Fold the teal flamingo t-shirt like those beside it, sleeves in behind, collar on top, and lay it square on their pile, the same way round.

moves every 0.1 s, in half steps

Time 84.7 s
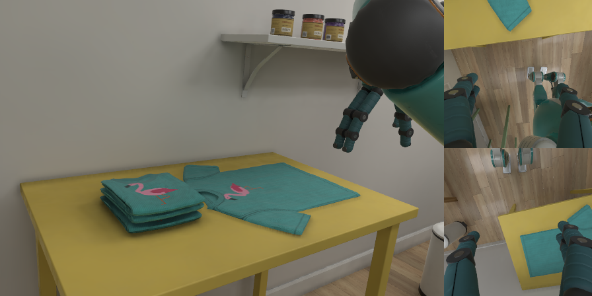C515 R626532467499600499408499460126t500425646i512574647m488574647e698487481 L574535409500600499591501541126t500575645i512426647m488426647e545495343

hold
B501502501
B505506504
B511512507
B516519510
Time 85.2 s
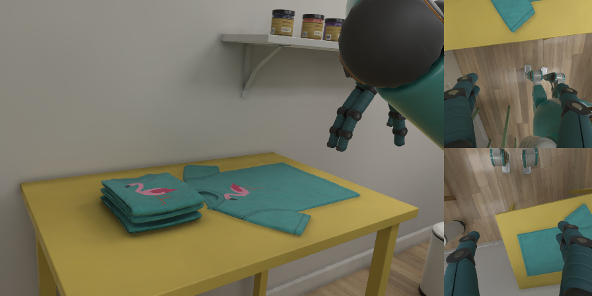C515 R623532467499600500409499459126t500425646i512574647m488574647e694487482 L571534408499600500591501542126t500575645i512426647m488426647e542495343

B520525513
B523529516
B526533518
B528535520
B529536520
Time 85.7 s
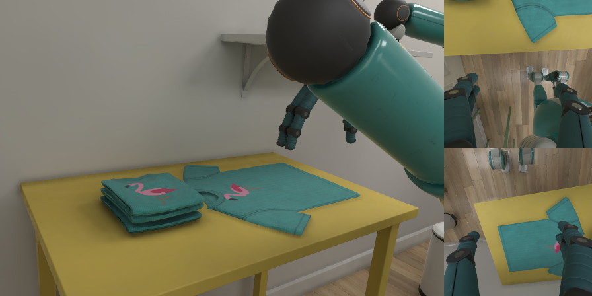C515 R593532469499600499412499453126t500425646i512574647m488574647e667487487 L546535407500600499588501548126t500575645i512426647m488426647e524495339

B529535520
B528535519
B525532518
B522528515
B518522513
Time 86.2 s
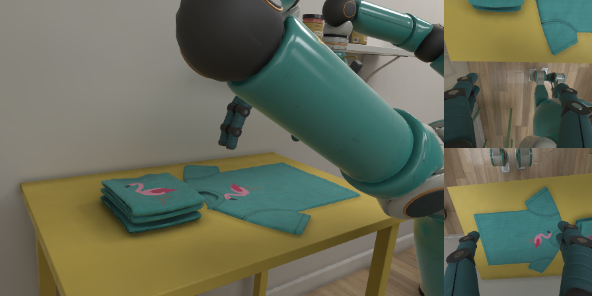C515 R565533468500600499415499447126t500425646i512574647m488574647e637487492 L522535403500600499584500554126t500575645i512426647m488426647e504495335

B514517510
B509511506
hold
hold
hold
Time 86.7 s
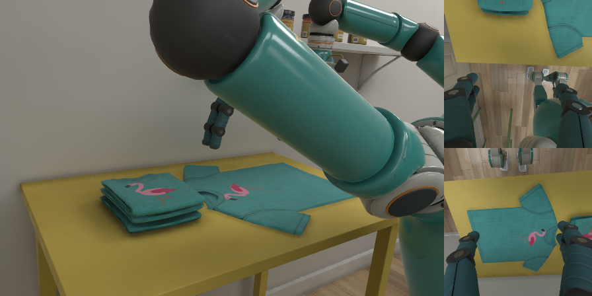C515 R560532468500600499416499446126t500425646i512574647m488574647e628487493 L517535402500600499584500555126t500575645i512426647m488426647e499495333

R506502505500494500500 L499502506500506500500 B500500500
R506506511500486500500 L494504515500514500500
R513510519500478500500 L494506524500522500500
R521512522500472500500 L495506531500526500500
R525514527500468500500 L495506535500532500500
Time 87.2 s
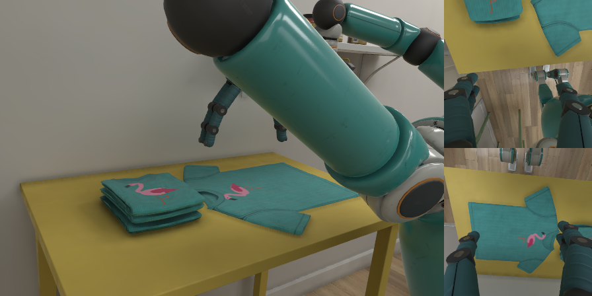C515 R562534471499600499425499434126t500425646i512574647m488574647e631489496 L516536407500600499591500542126t500575645i512426647m488426647e501490335

R526516531500464500500 L492508538500536500500
R527516534500462500500 L491510540502538501500
R526514531500462500500e529514517 L491508540502536501500
R526516529500462500500 L492508538502536501500
R527516532500464500500 L491508540500538500500
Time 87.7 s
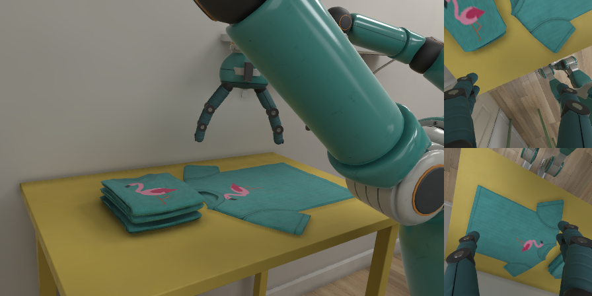C515 R570539480499600499455499411126t500425646i512574647m488574647e639494501 L514538418500600499600500506126t500575645i512426647m488426647e504482344

R527516532501464498500 L491508540500538500500
R526514531501462498500 L493508541500536500500
R526516529500462500500 L492510538502536501500
R526516531500462500500 L491510540503536499500e495500535
R527516532500462500500 L491508540500538500500e490506537
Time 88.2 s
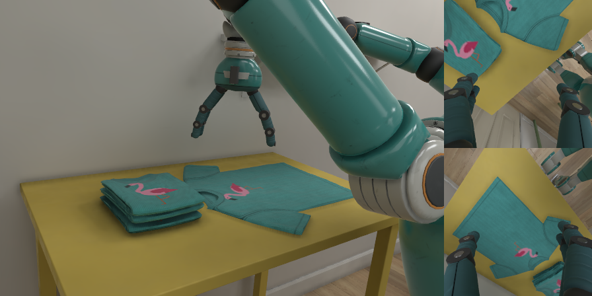C515 R577543489500600500488500401126t500425646i512574647m488574647e647500506 L512541429500600499596500472126t500575645i512426647m488426647e506479354

R527516532500462500500 L491508540500538500500e492504538
R527516532500464500500 L492508538502536501500e493504536
R526516531500462500500 L492508538502536501500e493508536
R526516531500462500500 L491510540500536500500e496508538
R526516531500462500500 L491510540500536500500e495510537
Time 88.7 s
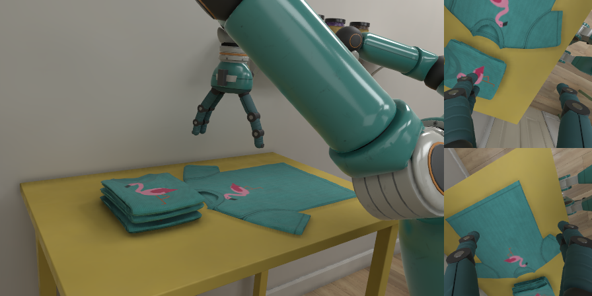C515 R585548497500600500523500403126t500425646i512574647m488574647e655505508 L509543440500600499581500441126t500575645i512426647m488426647e504480364

R527516532500462500500 L491508540502536501500e493512536
R526516529500464500500 L490508537502536501500e495510535
R525514528501466498500 L491508535500534500500e496512533
R520512524502472501500 L495506531500528500500e494514528
R516510518500478500500 L495506522500522500500e493514521
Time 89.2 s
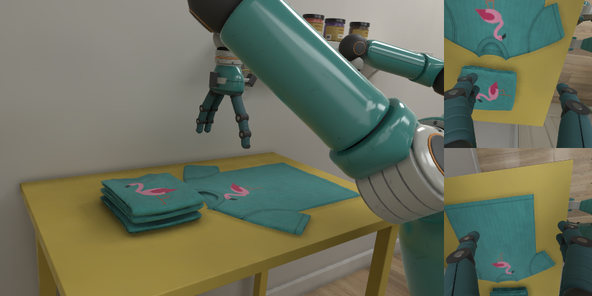C515 R591551504499600500551500414126t500425646i512574647m488574647e663509509 L508545449500600500559500420126t500575645i512426647m488426647e502484374

R510506511500484500500 L495502515500514500500e494512513
R506502507 L499502508500508500500
hold
R500500500
hold
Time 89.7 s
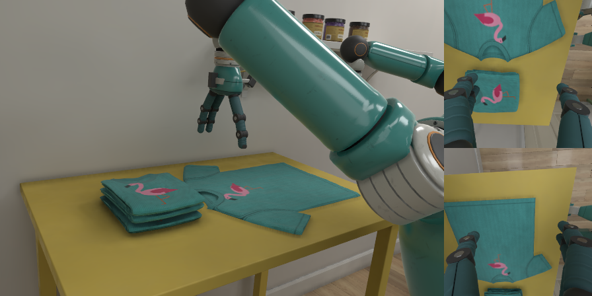C515 R592552506500600500555500417126t500425646i512574647m488574647e664509510 L507546451500600500555500416126t500575645i512426647m488426647e502485376

hold
hold
L498500499
R498500499
hold
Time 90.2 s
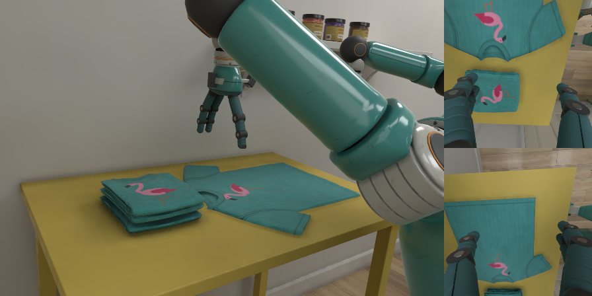C515 R592552505500600500555500416126t500425646i512574647m488574647e664509510 L507546451500600500555500416126t500575645i512426647m488426647e502485376

hold
hold
R501506503t500508500i500492500m500492500 L501504503t500492500i500509500m500509500
R503512503t500512500i500488500m500488500 L505512504t500488500i500512500m500512500
R506518507t500511500i500489500m500489500 L508520506t500489500i500511500m500511500
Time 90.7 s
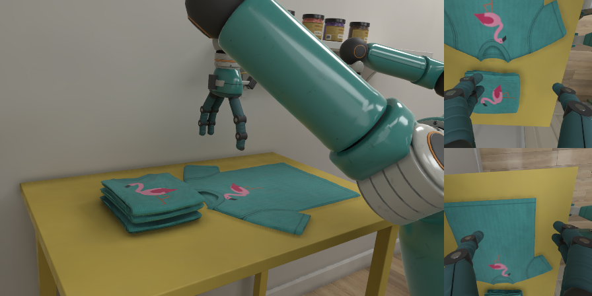C515 R592554506500600500555500416112t500434646i512564647m488564647e664510510 L508547451500600500555500417113t500566646i512436647m488436647e502485376

R506520507t500509499i500490499m500490499 L510526507t500491500i500511500m500511500
R506524507t500507500i500489500m500489500 L511530509t500493500i500511500m500511500e493512510
R506528507t500506500i500489500m500489500 L511532509t500494500i500511500m500511500e491518511
R507530510t500506500i500488500m500488500e511506500 L511534509t500494500i500511500m500511500e492516512
R507530510t500507500i500489500m500489500 L511534509t500494500i500511500m500511500
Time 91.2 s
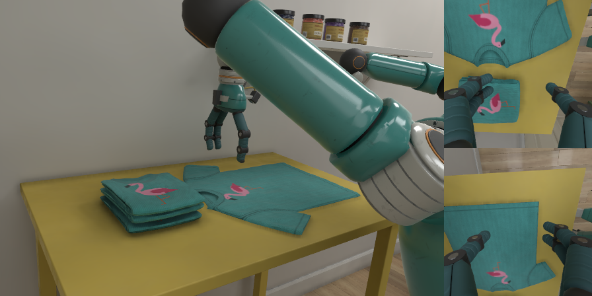C515 R594561508500600500555500416086t500445646i512548647m488548647e667513510 L511556454500600500555500417086t500555646i512452647m488452647e501488379

R506528507t500507500i500489500m500489500 L514534508t500493500i500511500m500511500
R506530505t500508500i500488500m500488500 L512536508t500492500i500511500m500511500
R504530506t500509500i500495500m500495500 L509536509t500491500i500505500m500505500
R504530506t500509500i500495500m500495500 L508536508t500491500i500505500m500505500
R505530504t500509500i500497500m500497500 L508536506t500491500i500504500m500504500e491518509
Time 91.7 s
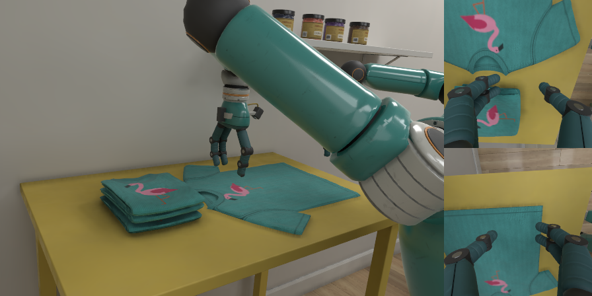C515 R595569510500600500555500416062t500457646i512536647m488536647e669516511 L513565455500600499555500416063t500543646i512463647m488463647e501490383

R505530504t500505500i500499500m500499500 L508536506t500491500e487526510
R504530502t500506499i500493499m500493499 L506536505t500494499i500506499m500506499e487528510
R504532502t500503500i500499500m500499500 L506536505t500498500i500501500m500501500e487530510
R504530502t500507499i500495499m500495499 L506534505t500498500e487530510
R502530501t500502500i500502500m500502500 L506536505t500499500e488530508
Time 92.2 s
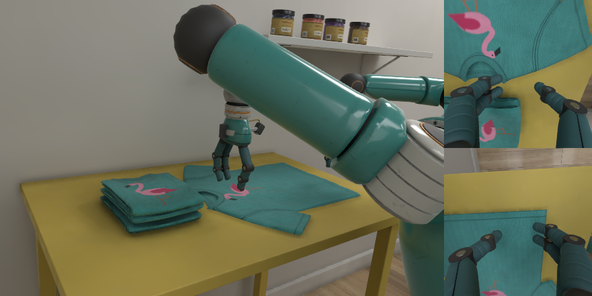C515 R596577510500600500555500416049t500466645i512532646m488532646e670519511 L515575457500600500555500416052t500536646i512467647m488467647e497497386

R501530503 L505536504i500499500m500499500e487536510
R501530503 L505536504e486538507
R502528501t500499500 L504532502502498501500e488534503
R503524499 L504530502e489534504
R502518501 L502522501e490532502
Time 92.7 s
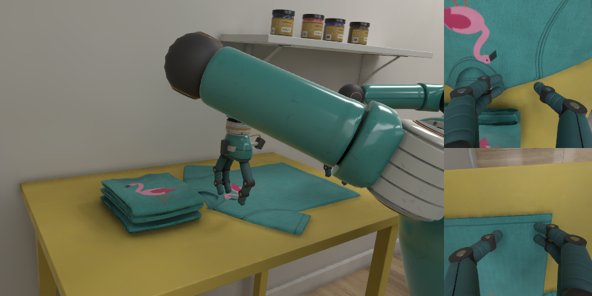C515 R597584511500600500555500416052t500465645i512534646m488534646e671522511 L517584458500600500555500417052t500535646i512466647m488466647e494507388

R500512500 L499514502e493522501
L498508499e496514500
Le499504502
hold
hold
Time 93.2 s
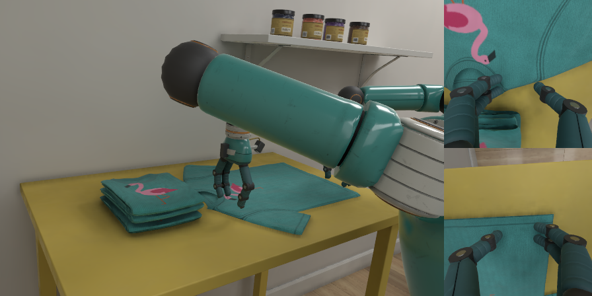C515 R597585511500600500555500416052t500465645i512534646m488534646e671523511 L517585458500600500555500417052t500535646i512466647m488466647e493510388

R500502500
L500496500
R500502500e498494499 L500488500e498500499
Re498488499 L500482500e496504498
Re499484497 L500476500e497500497
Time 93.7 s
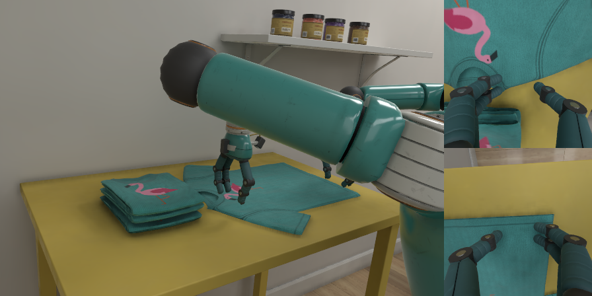C515 R597586511500600500555500416052t500465645i512534646m488534646e670521511 L517582458500600500555500417052t500535646i512466647m488466647e493510388

R500504500e499484497 L500466500502500501500e500486496
Re497480497 L498448504504500502500e503464493
Re497478497 L499442502505500504500e506452492
Re497478497 L499438502505500504500e507448490
R501504498e497480497 L499432502506500505500e506446487
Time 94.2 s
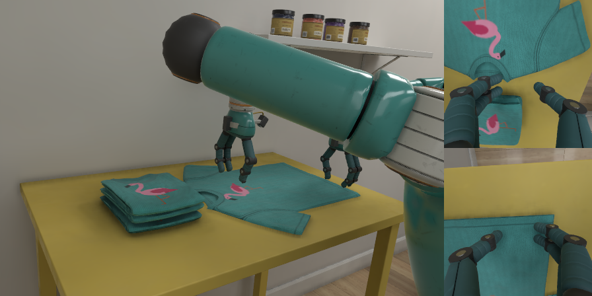C515 R597586511500600500555500416052t500465645i512534646m488534646e670516510 L516567458497600504555505417052t500535646i512466647m488466647e494501386

Re496478494 L497424501507500503500e506444485
Re494474493 L499420502507500503500e509438484
R500500500e494474493 L499422502506500505500e511436485
Re495476491 L500424500506500505500e511442485
R500500500e494474489 L501428498506500505500e512442483
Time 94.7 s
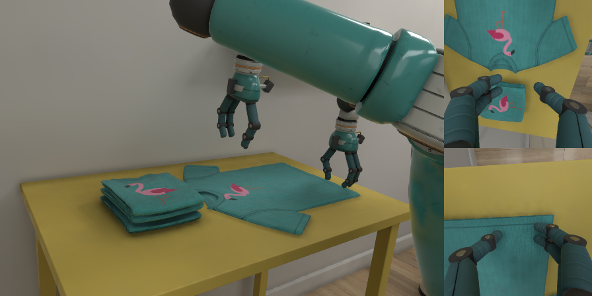C515 R597586511500600500555500416052t500465645i512534646m488534646e668510509 L516546459493599511555513417052t500535646i512466647m488466647e496485382

Re492470488 L501436498506500505500e512442483
R500500500e493478490 L501450498505500504500e510454487
R500500500e496488494 L501464498504500502500e507472490
R500498500500498500500e499494497 L500478500504500502500e503484493
L500490500
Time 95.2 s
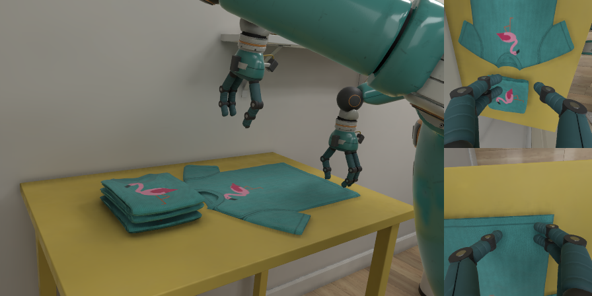C515 R597586511500600500556500417052t500465645i512534646m488534646e667505506 L516536459490598515554518418052t500535646i512466647m488466647e498474378

R500498500
hold
hold
hold
hold
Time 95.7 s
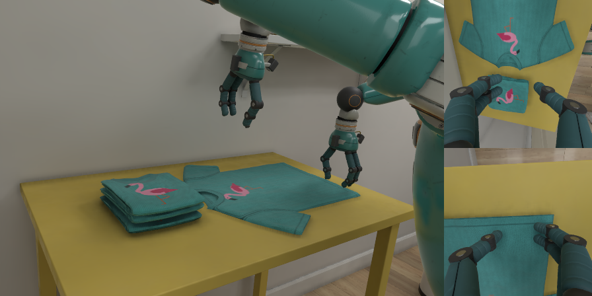C515 R597585511500600500556500417052t500465645i512534646m488534646e667505507 L516536459490598515554519418052t500535646i512466647m488466647e498474378

L499498497
L494496493500498500500
L488496488500494500500
L482496481500490500500
L476494474500488500500e498486475
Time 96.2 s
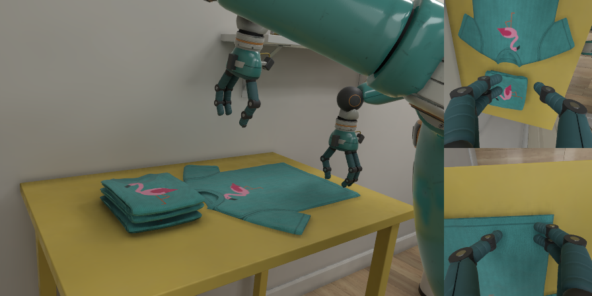C515 R597585511500600500556500417052t500465645i512534646m488534646e667505507 L513535455489598515559518421052t500535646i512466647m488466647e498474376

L472494470498486499500e499478467
L469492462499484497500e497482462
L465494456499480497500e494488454
L465494451501478498500e495488447
L465496445502478496500e498488446
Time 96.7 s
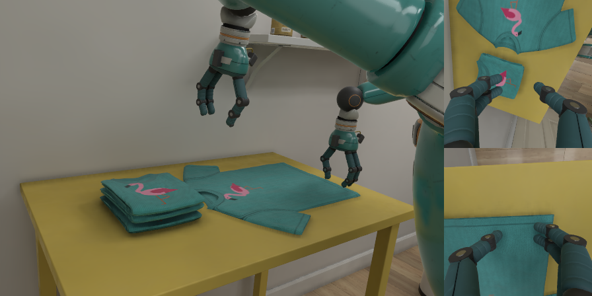C515 R597585511500600500556500417052t500465645i512534646m488534646e667504506 L504534444488598513572517432052t500535646i512466647m488466647e497470365

L466496443500480496500e497492442
L466494443500484496500e499494443
L471490448500490496500e500496445
L475488452e502496451
L478488455500504500500e504496456
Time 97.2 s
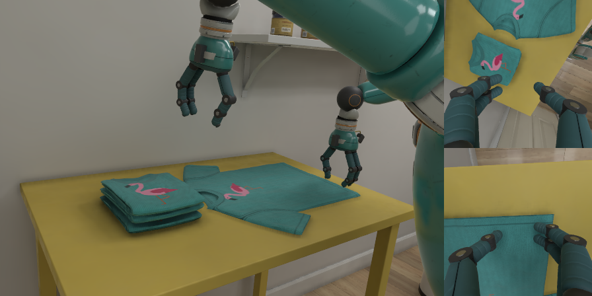C515 R597585511500600500556500417052t500465645i512534646m488534646e667504506 L496531430491599512579515440052t500535646i512466647m488466647e496468349

L480488461499510502500e505498459
L482488461499512502500e504502460
L486490463500514500500e503508460
L489492465501516498500e502510457
L493498466502518496500e500516461
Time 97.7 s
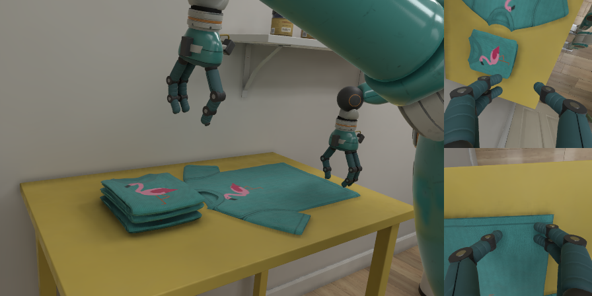C515 R597585511500600500555500417052t500465645i512534646m488534646e667505507 L492529420492599514570515430052t500535646i512466647m488466647e497470338

L499502469501520494500e498520464
L503508473501522492500e497528468
L510510478504524491500e496532470
L514512482504526491500e493536475
L518514488505526489500e489536480
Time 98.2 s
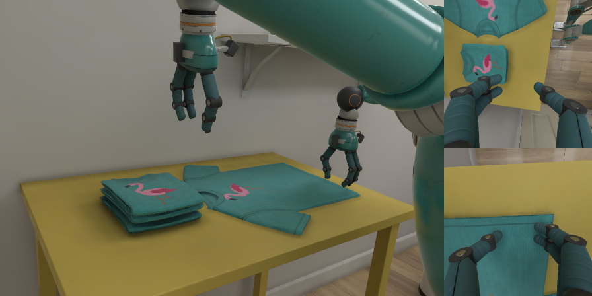C515 R597585511500600500556500417052t500465645i512534646m488534646e667504506 L495531414504598518555513417052t500535646i512466647m488466647e496477329

L516520494505520489500e488542488
L511522505508512488500e485548495
L500530511506500487500e483550503
L492534518504492486500e482552512
L493536525502486486500e481552518
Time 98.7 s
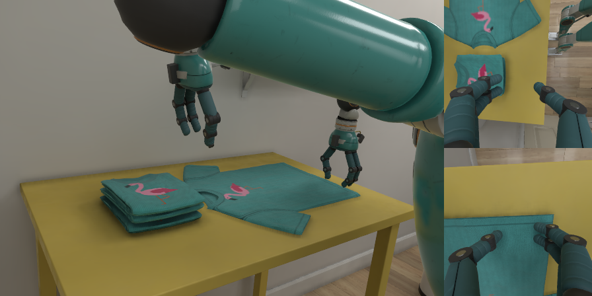C515 R597585511500600500556500417052t500465645i512534646m488534646e667505506 L496538416516596522553511416052t500535646i512466647m488466647e492490329

L498538534501486487500
L504538539499488487500
L510540542499492488500e482544545
L516538547495494491500e483532547
L522532549494496493500e485526554
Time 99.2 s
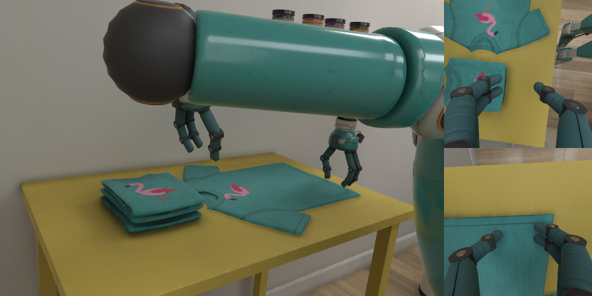C515 R597586511500600500556500417052t500465645i512534646m488534646e667504506 L498549427524595522561503421052t500535646i512466647m488466647e487502339

L526532549494498495500e487524560
L528526550495500498500e490516557
L531526549494502499500e492510562
L532520547493504501500e494504563
L532518547492504503500e497500566
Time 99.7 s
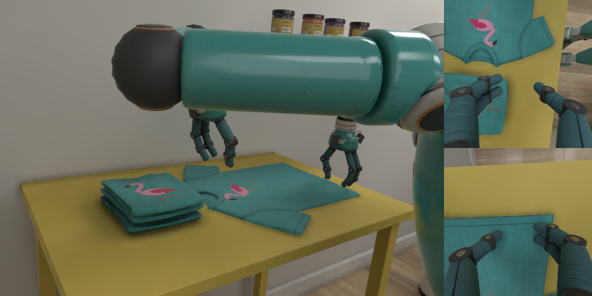C515 R597585511500600500556500417052t500465645i512534646m488534646e667505506 L506555440525596515560497420052t500535646i512466647m488466647e484507356

L531516542490504507500e499494565
L529512539491504509500e501488562
L526510536491504509500e504486561
L523508532493504510500e505484553
L519504530495504511500e508480552
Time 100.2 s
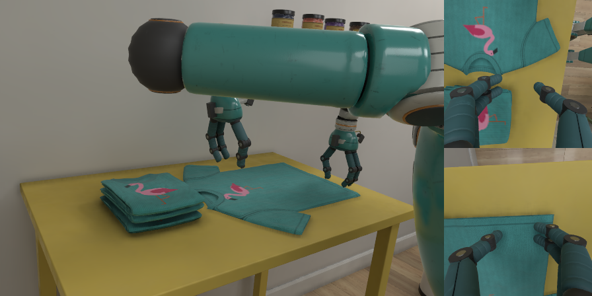C515 R597585511500600500556500417052t500465645i512534646m488534646e667505506 L513558450518598507557495418052t500535646i512466647m488466647e485504372

L518504528494502513500e508478545
L514502524494502513500e509478543
L511500520495502511500e510478537
L510500517495502511500e510480533
L506496516497502512500e509480528
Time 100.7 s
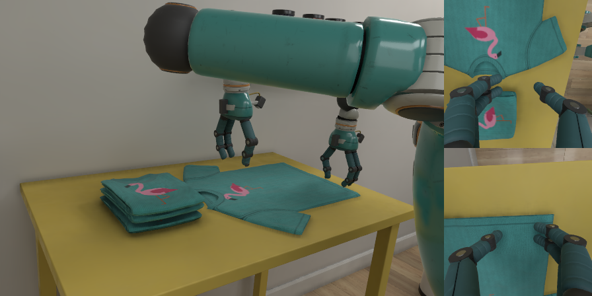C515 R597585511500600500556500417052t500465645i512534646m488534646e667504506 L516559455507600502556498417052t500535646i512466647m488466647e487498383

L505500513498502510500e508486526
L504498511499502508500e507484518
L503498508499502506500e506486516
L501498507498500505500e504492511
L500500504498500504500e503496508
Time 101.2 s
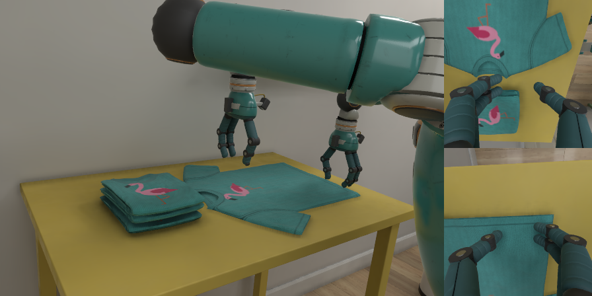C515 R597585511500600500556500417052t500465645i512534646m488534646e667505507 L516558458500600500555500417052t500535646i512466647m488466647e489495388

hold
hold
hold
hold
R500502500 L500514500
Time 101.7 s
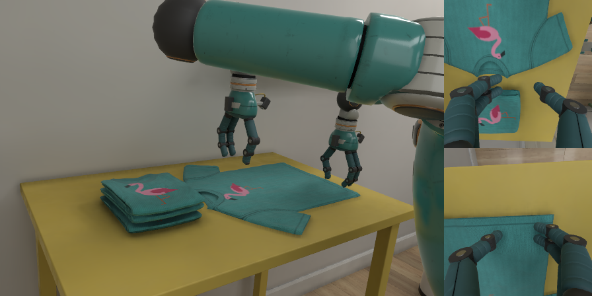C515 R597585511500600500556500417052t500465645i512534646m488534646e667505506 L516558458500600500555500417052t500535646i512466647m488466647e489494389

L500528500
R500504500 L500542500
R500506500 L500552500
R500508500 L500560500
R500508500 L500562500
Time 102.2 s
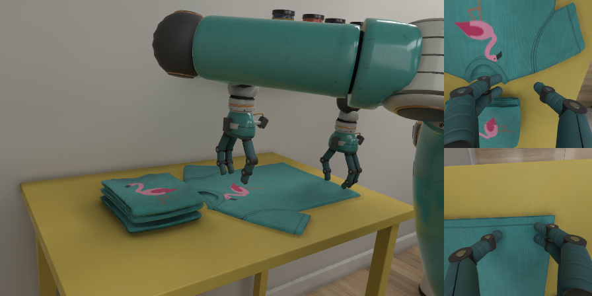C515 R597587511500600500555500417052t500465645i512534646m488534646e667505506 L516571458500600500555500417052t500535646i512466647m488466647e489500390

R500508500 L500558500
R500508500 L500554500
R500508500 L500548500
R500508500 L500542500
R500506500 L501536498
